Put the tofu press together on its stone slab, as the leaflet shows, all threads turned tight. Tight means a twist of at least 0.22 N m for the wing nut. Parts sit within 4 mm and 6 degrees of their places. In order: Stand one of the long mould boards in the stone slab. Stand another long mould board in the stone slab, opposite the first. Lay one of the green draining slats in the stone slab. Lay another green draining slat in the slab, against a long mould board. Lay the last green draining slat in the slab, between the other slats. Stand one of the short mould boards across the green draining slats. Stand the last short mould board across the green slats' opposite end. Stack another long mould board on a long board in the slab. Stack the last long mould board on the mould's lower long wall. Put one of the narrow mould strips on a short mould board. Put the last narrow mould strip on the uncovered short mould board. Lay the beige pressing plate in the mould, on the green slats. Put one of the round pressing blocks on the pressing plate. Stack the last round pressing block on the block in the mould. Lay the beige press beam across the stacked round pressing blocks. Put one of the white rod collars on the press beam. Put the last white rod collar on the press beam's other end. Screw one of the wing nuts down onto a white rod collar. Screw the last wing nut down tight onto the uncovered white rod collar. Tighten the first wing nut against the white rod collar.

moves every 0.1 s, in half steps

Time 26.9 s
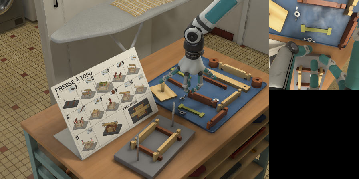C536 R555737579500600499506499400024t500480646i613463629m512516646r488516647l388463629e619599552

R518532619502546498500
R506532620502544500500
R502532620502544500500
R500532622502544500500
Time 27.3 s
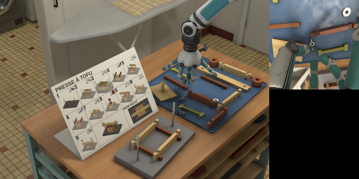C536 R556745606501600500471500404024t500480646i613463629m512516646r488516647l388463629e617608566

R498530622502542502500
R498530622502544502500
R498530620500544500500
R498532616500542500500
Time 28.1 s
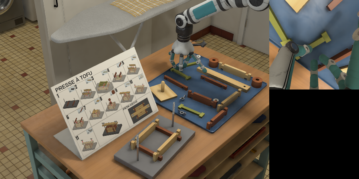C536 R555760652500600499424500435024t500480646i613463629m512516646r488516647l388463629e617643590

R499532520502508502500
R500518506
hold
R502498498502500500500
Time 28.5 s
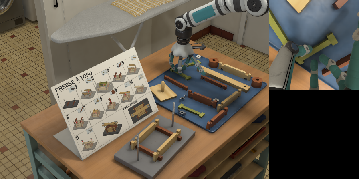C536 R555764653500600500423500436024t500480646i613463629m512516646r488516647l388463629e617649591

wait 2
R502498500
hold
R502504498
R500512496
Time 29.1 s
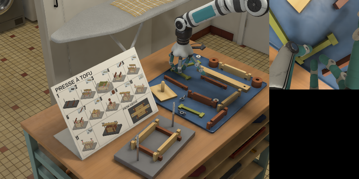C536 R554765653500600500423500436024t500480646i613463629m512516646r488516647l388463629e617649591

R500518496
R502520498
R502514500
hold
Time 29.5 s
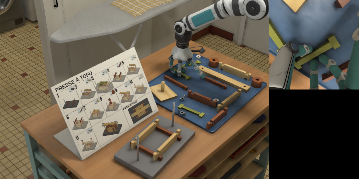C536 R554769653500600500423500436024t500480646i613463629m512516646r488516647l388463629e616653591

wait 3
R502498498r499501500
hold
hold
R502498498t500501500r501499500
Rt500504500m498497500r503496500
hold
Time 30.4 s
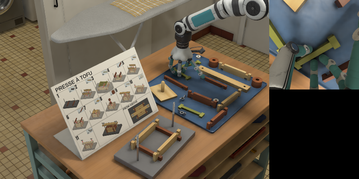C536 R554769653500600500423500436022t500481646i613463629m511516646r489516647l388463629e616653591

Rt500504500m498497500r503496500
Rt500504500m497497500r503496500
Rt500504500m497497500
Rt500501499m500500499r501499499
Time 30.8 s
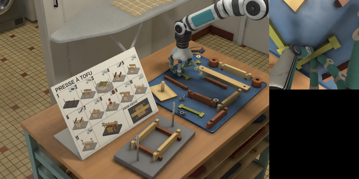C536 R554769653500600500423500436014t500485647i613463629m509513647r491512647l388463629e616653591

Rt500504497i497501503m499498498r502497497l501501501
R502496498t500506496i494502505m498496497r503495496l505502505
R502476496l507502506
R502454490500496500500i494502505l506502505
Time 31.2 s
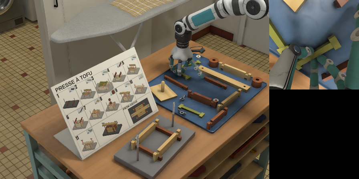C536 R554767652500600500423500436012t500485646i608465634m508512645r492512646l391465633e616651591

R503440462500486500500i494502505m499497499l506502505
R502436432500474500500i494502505l506502505
R501442406500464500500i494502504l506502505
R502454388500460498500i494502504l504501503
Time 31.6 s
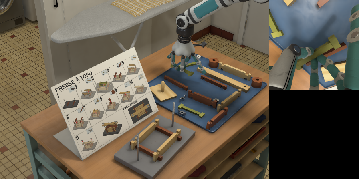C536 R554755639499600501436500423012t500485646i601467639m508512646r492511646l398467639e616631584

R502462380498456498500
R502464380498454500500i495502503r501495498
R504464382498456500500
R504464382498456500500
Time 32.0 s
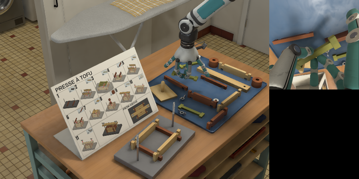C536 R554747613500600500465500406012t500485646i595469642m508512646r492511646l400467640e616613571

R502466382498456500500i497501502
R500466382500456498500
R494466384500454498500
R484464385498454500500
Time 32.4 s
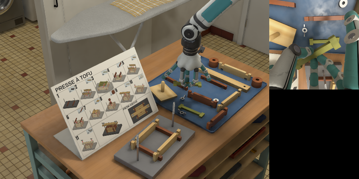C536 R553739586500600501499501400012t500485646i593470644m508512646r492511646l400467640e617602556

R470464389498454500500
R460464393498454500500
R447464396498456500500
R439466400498456500500
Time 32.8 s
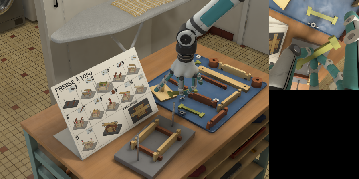C536 R544732562500600501534501406012t500485646i592470644m508512646r492511646l400467640e616599544

R437466402498456500500i501500499m500496498
R437466404498456500500
R437470402498456500500
R439482404500458500500i498500501m500497499
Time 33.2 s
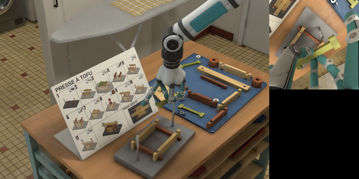C536 R529725540501600500564500423012t500485646i593470644m508511645r492511646l400467640e611602534

R449524416500464502500
R460566437498472502500
R477594465498484502500
R494604490
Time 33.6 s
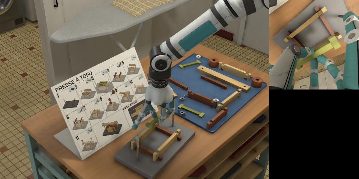C536 R519737525501600500579500439012t500485646i591470645m508512646r492511646l400467640e602615527

R504596500
R506578502500500502500
R504558502
R504542502
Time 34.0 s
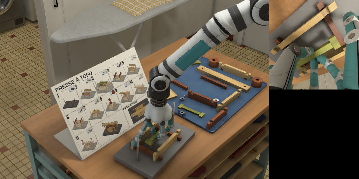C536 R519755525500600500579500439012t500485646i591470645m508512646r492511646l400467640e597626527

R504522502
hold
hold
R502496500
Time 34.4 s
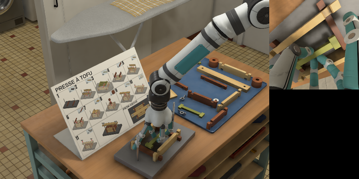C536 R519758525500600500579500439012t500485646i591470645m508512646r492511646l400467640e596627527

R502498500
R502500502500498500500
R502502504
R502506504500498500500
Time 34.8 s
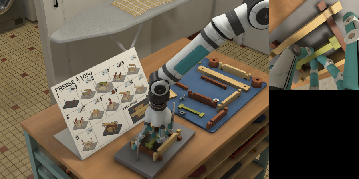C536 R519759526500600500580500440012t500485646i591470645m508512646r492511646l400467640e596628527

R502508502
R502508500
R502508500
R504508500
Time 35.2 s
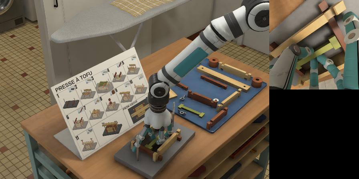C536 R519762526500600500580500440012t500485646i591470645m508512646r492511646l400467640e595630527

R504508500
R502508500
R502508500
R502506500
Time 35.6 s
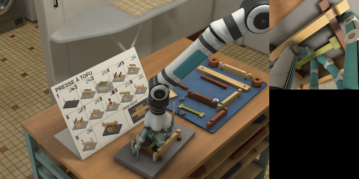C536 R519764526500600500580500440012t500485646i591470645m508512646r492511646l400467640e594632527

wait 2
R504498500t500504498m500498499r500497499
Rt500501500m500499500r500499500
Rt500499500m500501500r500501500
Rm501501500
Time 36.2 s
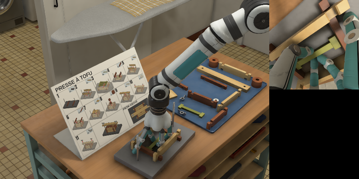C536 R519764526500600500580500440014t500484646i591470645m508512646r492512646l400467640e594632527

R502498502t500499500r499501500
Rm501501500
R504494500
R504488500t500499500
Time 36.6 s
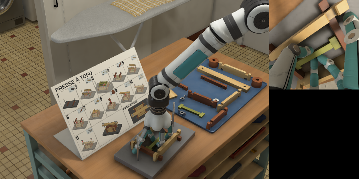C536 R519763526500600500580500440016t500484646i591470645m509513646r491513646l400467640e595632527

R502470500
R502450500
R504424500i511497494m501500500r499501500l494498495
R504402500i513496492m501501500l491497493
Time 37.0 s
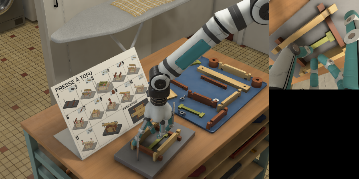C536 R519750526500600500580500440017t500483646i597468642m510513646r491513646l399467639e597624527

R502386502500502500500t500499500i512497492r499502500l493498495
R502388502498508498500i511496491m501501501
R500430502494534494500i511496490l496499496
R494482502490562490500l494498495
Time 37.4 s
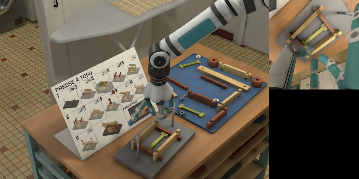C536 R519732526502600497568497426020t500482646i608465634m511515647r490515646l393465634e603613528

R492520502486574488500i506498494l494498495
R492534502484576491500i502500498
R496538502482576495500
R496536502482576497500
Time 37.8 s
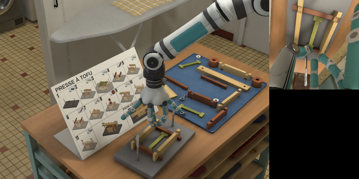C536 R516740525502599483515483403020t500482646i606466635m511515647r490515646l388464630e600619532

R496538502482576499500i503499497l499500499
R496538502484574501500
R496536502484572503500
R498538500486568506500l498499498
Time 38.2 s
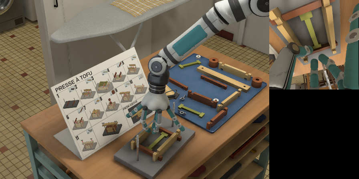C536 R514749525489596473461471413020t500482646i606466636m511515647r490515646l389464631e599622535

R500548502490554506500i505498496
R500556502494536506500
R502552500496518504500l499500499
R504538500498506502500i504499497
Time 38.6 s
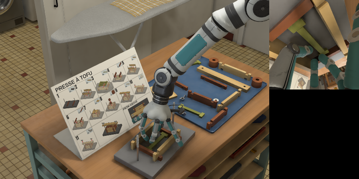C536 R514760525480594473443466426020t500482646i609464633m511515647r490515646l388463630e597626536

R508520496i504499496
R514504490
R520496487l498499498
R522496487
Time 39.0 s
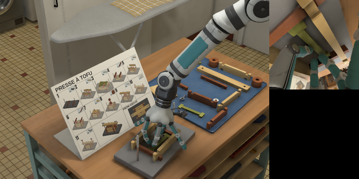C536 R516762524479594473443466426020t500482646i612464630m511515647r490515646l389464631e597626535

R520498487
R518498489l499500499
R514498490
R510498494
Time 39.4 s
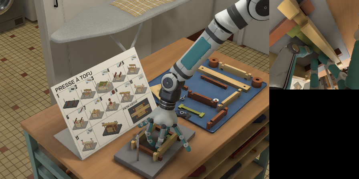C536 R519762521479594473443466426020t500482646i612463629m510514647r490515646l388464630e598624534

hold
R506498498t500500501
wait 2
R504494502t500498500m502502500r498501500
R502486502502500498500t500497500m503503500r498502500
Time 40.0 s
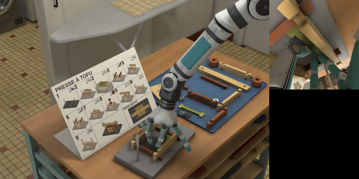C536 R519762521479594473443466426020t500482647i612463629m511515647r490515646l389464631e598624534

R500466500508500492500t500497500m502502500
R504446500518498487500t500497500
R516430511529496481500t500499500
R529420523535494475500
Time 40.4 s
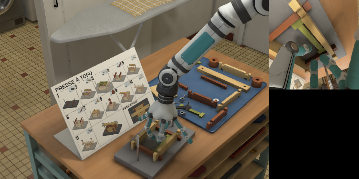C536 R521752522489598485442481421026t500478647i612464629m512517647r488517646l389464631e601618530

R554438548529490479500t500501500
R582468571518484489500
R599492585510480494500
R601504585504478496500
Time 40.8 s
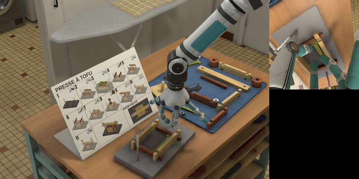C536 R537743536499600499450499414025t500479647i612464629m512517647r488517646l389464631e608606533

R601510583502478498500
R599512583502480500500
R591514589500480500500
R579514599500478498500
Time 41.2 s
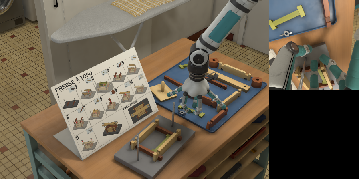C536 R558746555499600500465499407025t500479647i612464629m512517647r488517646l389464631e615600543

R558514612502476498500
R538514619502476500500
R522514623500476500500
R510514626500476500500
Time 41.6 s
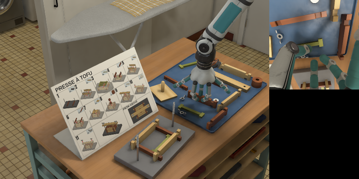C536 R567750581500600499483499402025t500479647i612464629m512517647r488517646l389464631e618602557

R506514628502478500500
R506512626502478500500
R506512626502476500500
R506514628502476500500
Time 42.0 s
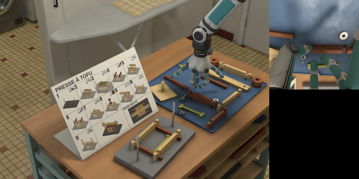C536 R568753609500600499501499400025t500479647i612464629m512517647r488517646l389464631e619611572

R506514628502478500500
R506514626502478500500
R504512626502478500500
R504512626502478500500
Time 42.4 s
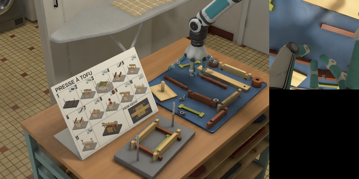C536 R568757638500600499518499402025t500479647i612464629m512517647r488517646l389464631e621624586

R506514622502478502500
R504514616502478502500
R505512602502480500500
R503512586502484500500
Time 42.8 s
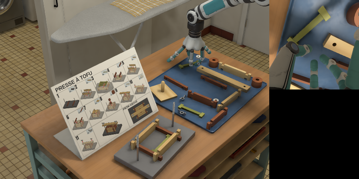C536 R569760664500600499534499406025t500479647i612464629m512517647r488517646l389464631e624643596

R502514564502490502500
R503518540502492502500
R501512520
hold
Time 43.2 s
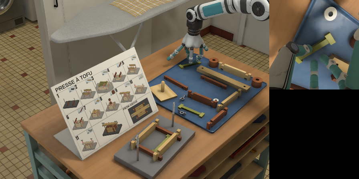C536 R570764674500600500540500409025t500479647i612464629m512517647r488517646l389464631e626659600

hold
hold
R502498498500500500500
hold
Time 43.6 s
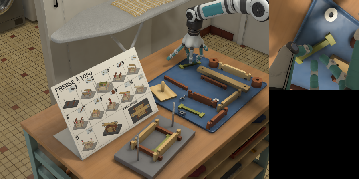C536 R569764674500600500540500409025t500479647i612464629m512517647r488517646l389464631e625659600

R500502498
R498512496
R498522494
R500522494
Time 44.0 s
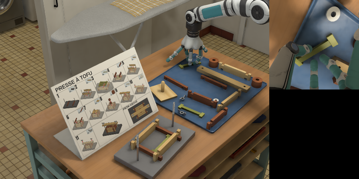C536 R569767674500600500540500409025t500479647i612464629m512517647r488517646l389464631e625662599

R502514496
R502506498
hold
hold
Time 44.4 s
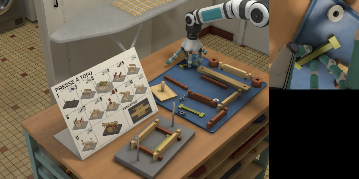C536 R569769674500600500540500409025t500480647i612464629m512517647r488517646l389464631e625664599

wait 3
R502498496
hold
hold
Rt500501500m499499500
Rt500505500m497497500r502497500
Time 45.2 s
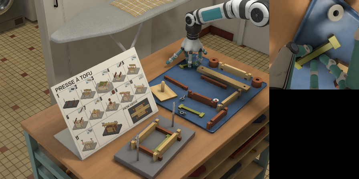C536 R569769674500600500540500409024t500480647i612464629m512516647r488517646l389464631e625664599

Rm497496500
Rt500505500m497496500r503497500
Rt500505500m497496500r503496500
Rm497496500
